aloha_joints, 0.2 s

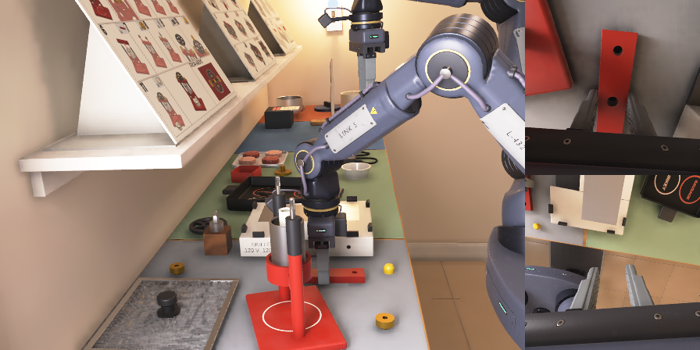R joints -5 7 11 77 -21 101 -2, 401 -248 319, 0 0 -100, 26 -97 0, 32. L joints -24 47 -1 88 -22 55 39, 493 31 14, 0 0 -100, 3 -100 0, 34. Torso joints 479. Base. Camera 430 1012 500, 16 -95 -28, -99 -15 -7
[-0.412, 0.826, -0.013, 1.532, -0.385, 0.963, 0.685, 0.31, -0.079, 0.118, 0.196, 1.350, -0.369, 1.761, -0.041, 0.29, 0.479, 0.000, 0.000, 0.000]

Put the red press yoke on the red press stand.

[-0.413, 0.820, -0.012, 1.530, -0.383, 0.971, 0.684, 0.21, -0.079, 0.118, 0.196, 1.351, -0.369, 1.760, -0.041, 0.29, 0.479, 0.000, 0.000, 0.000]
